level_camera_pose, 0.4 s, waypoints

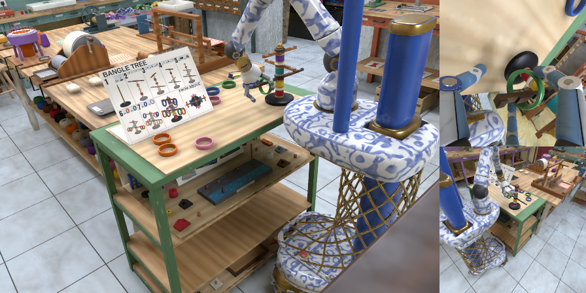R 136 612 1489, 44 82 37, 64 -58 51, 87, tips 0 -58 147, 43 23 147, -43 23 146. Base. Camera 1560, -4 51 86, 100 7 0
R534653622544582537564442551087t500500500i500500500m500500500 B500500500

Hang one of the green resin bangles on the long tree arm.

R534656622551576540560435546072i492498500m508498499
